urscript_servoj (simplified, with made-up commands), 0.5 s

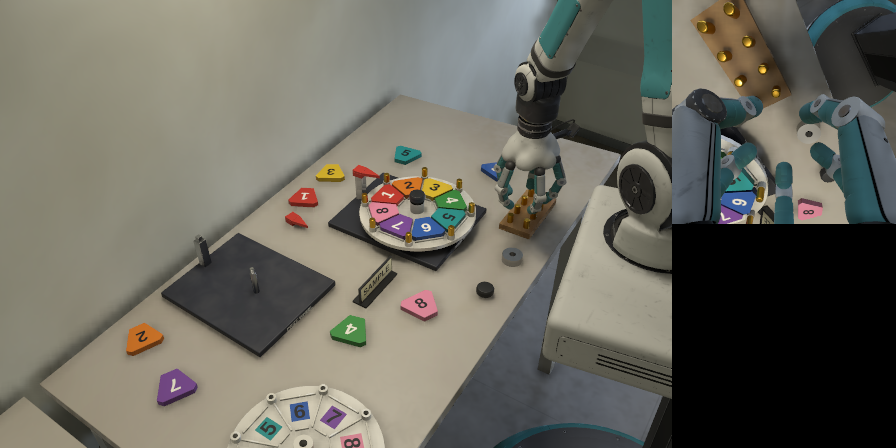R joints 45 13 140 0 26 -135, 295 -239 113, 0 0 -100, 0 100 0, 61, tips 0 -45 147, 35 -11 147, 21 29 147, -21 29 147, -35 -11 147. Torso joints 708. Base. Camera 104 817 912, 40 -67 -63, -89 -46 -7
servoj([0.7918, 0.2329, 2.4474, -0.0022, 0.4617, -2.3606])
rq_move(156)
set_thumb([0.000, -0.045, 0.147])
set_index([0.035, -0.011, 0.147])
set_middle([0.021, 0.029, 0.147])
set_ring([-0.021, 0.029, 0.147])
set_little([-0.035, -0.011, 0.147])
set_torso([0.708])
set_base([0.000, 0.000, 0.0000])

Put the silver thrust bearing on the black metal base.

servoj([0.8008, 0.2426, 2.4377, 0.0022, 0.4639, -2.3736])
rq_move(177)
set_thumb([0.000, -0.036, 0.146])
set_index([0.031, -0.010, 0.146])
set_middle([0.019, 0.026, 0.146])
set_ring([-0.019, 0.026, 0.146])
set_little([-0.031, -0.010, 0.146])
set_base([-0.002, 0.068, 0.0001])
